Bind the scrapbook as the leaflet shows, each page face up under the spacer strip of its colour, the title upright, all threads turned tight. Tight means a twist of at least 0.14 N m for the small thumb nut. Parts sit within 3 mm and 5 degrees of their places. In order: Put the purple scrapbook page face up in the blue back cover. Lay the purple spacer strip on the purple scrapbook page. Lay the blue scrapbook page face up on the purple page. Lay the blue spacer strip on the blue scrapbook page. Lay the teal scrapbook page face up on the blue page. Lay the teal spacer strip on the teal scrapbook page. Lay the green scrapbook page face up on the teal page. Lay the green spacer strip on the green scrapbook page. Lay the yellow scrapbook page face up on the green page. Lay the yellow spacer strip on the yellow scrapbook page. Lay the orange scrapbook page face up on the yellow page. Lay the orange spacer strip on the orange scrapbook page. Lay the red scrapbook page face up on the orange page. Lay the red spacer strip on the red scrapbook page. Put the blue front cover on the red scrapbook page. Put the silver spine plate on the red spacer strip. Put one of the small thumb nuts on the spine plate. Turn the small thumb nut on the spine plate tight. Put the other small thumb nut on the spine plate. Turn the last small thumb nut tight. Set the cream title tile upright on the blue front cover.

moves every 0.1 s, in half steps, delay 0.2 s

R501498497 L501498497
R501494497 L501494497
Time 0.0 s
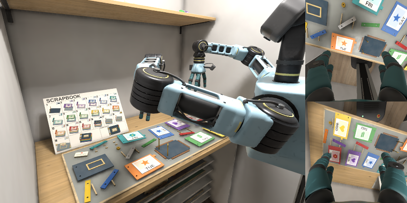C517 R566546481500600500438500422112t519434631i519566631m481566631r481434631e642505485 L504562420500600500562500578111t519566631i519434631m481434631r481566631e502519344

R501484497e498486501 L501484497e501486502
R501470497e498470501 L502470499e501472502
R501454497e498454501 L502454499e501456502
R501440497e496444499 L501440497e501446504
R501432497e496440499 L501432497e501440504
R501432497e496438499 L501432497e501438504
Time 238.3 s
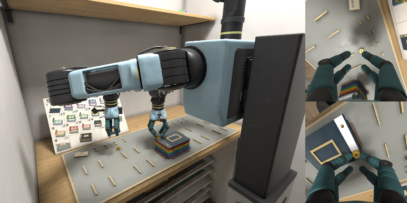C517 R509598439501600500401501484014t518485631i519515631m481514631r481486630e571521478 L454590430500600500490500599024t518520631i519480631m481480631r481520631e446519356

R525504491501646502500
R523506486500652500500
R521506482500654500500
R517506477500656500500i500494498
R513504476500656500500
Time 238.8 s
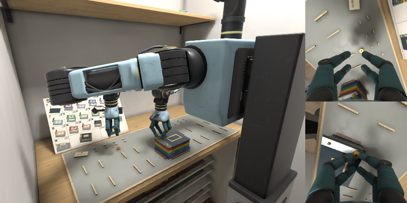C517 R512598438500600500421500562013t518486631i519515630m481508629r481492628e574525479 L454590430500600500490500599024t518520631i519480631m481480631r481520631e446519356

R508504474500656500500
R501504474499654498500
R495504474499654498500
R492506477500654500500
R486506479500656500500
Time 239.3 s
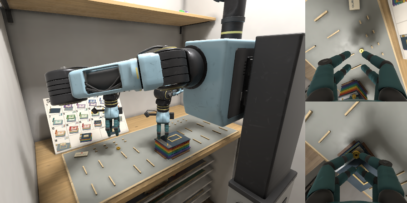C517 R514598433499600500516500599013t518486631i519515630m481508629r481492628e576531478 L454590430500600500490500599024t518520631i519480631m481480631r481520631e446519356

R484506484500656500500
R481504488500656500500e493544468
R478504493500654500500
R478506499500654500500
R479506505500656500500
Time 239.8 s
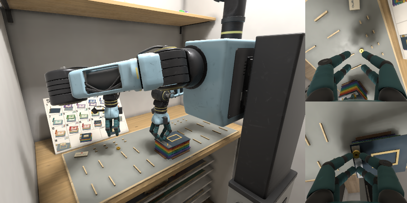C517 R511598430500600500594500534013t518486631i519515630m481508629r481492628e574538473 L454590430500600500490500599024t518520631i519480631m481480631r481520631e446519356

R480506509500656500500
R484504514498656501500
R488504519500656500500
R493504522501656502500
R495504523501656502500
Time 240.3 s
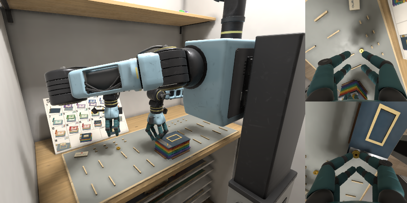C517 R506598430500600500575500434013t518485631i519515630m481508629r481492628e573545467 L454590430500600500490500599024t518520631i519480631m481480631r481520631e446519356

R502504523501654502500e519542474
R506504523501654502500
R512506521500648500500
R512506515500608500500
R509506507500564500500
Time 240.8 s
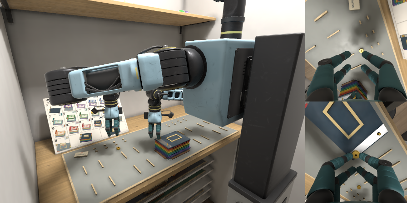C517 R505598435500600500479500402013t518485631i519514630m481508629r481492628e575552463 L454590430500600500490500599024t518520631i519480631m481480631r481520631e446519356

hold
hold
hold
hold
Rt501505498i499495499
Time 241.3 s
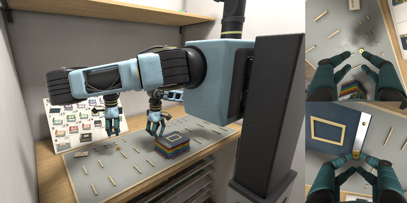C517 R506599437501600500436500423013t518485631i519514630m481508629r481492628e577556460 L454590430500600500490500599024t518520631i519480631m481480631r481520631e446519356

R504504499501496502500t500503499i500497499
R501496497501484504500t500501500i500499500
R500490494503464503500t500499500i500501500m500501500r500499500
R498486488504426505500t500497500i500503500m500504500r500497500
R496488482502388506500t500496500i500504500m500505500r500495500
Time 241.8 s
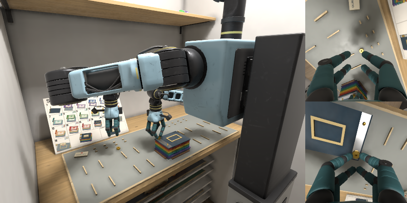C517 R506598437500600500438500422014t518485631i519515630m481508629r481492628e578556461 L454590430500600500490500599024t518520631i519480631m481480631r481520631e446519356

R498492477500360506500i500503500m500507501r500493501
R502496476499348504500t500498500m500507502r500493502
R508496476499344504500i500501501m500507502r500494502
R513498476498342505500i500501501r500495502
R518498479497340503500i500501501
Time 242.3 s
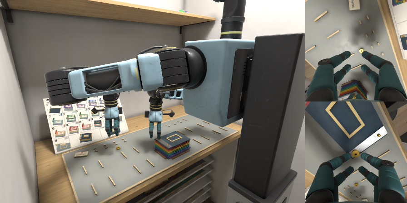C517 R505597434497600500506500400021t518481631i519518630m481514629r481485629e576550465 L454590430500600500490500599024t518520631i519480631m481480631r481520631e446519356

R522498484495340504500i500501500e502472523
R524498490494342502500m500501500
R525498493494342502500r500499500
R527498499496342499500
R527498503497342499500
